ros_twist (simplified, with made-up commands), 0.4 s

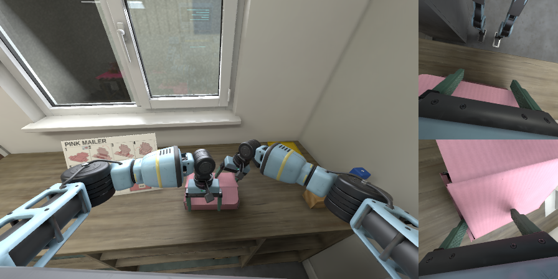R 529 -67 107, 0 38 -93, -4 93 38, 96. L 375 31 126, -27 -1 -96, -5 100 0, 104. Base. Camera 116 3 679, 78 3 -63, 3 -100 0

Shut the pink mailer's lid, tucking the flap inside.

right_twist: {linear: {x: 0.000, y: 0.000, z: 0.000}, angular: {x: 0.00, y: 0.00, z: 0.00}}
right_gripper: {position: 0.096}
left_twist: {linear: {x: 0.049, y: 0.001, z: -0.056}, angular: {x: 0.01, y: -0.22, z: 0.00}}
left_gripper: {position: 0.104}
cmd_vel: {linear: {x: 0.000, y: 0.000}, angular: {z: 0.000}}
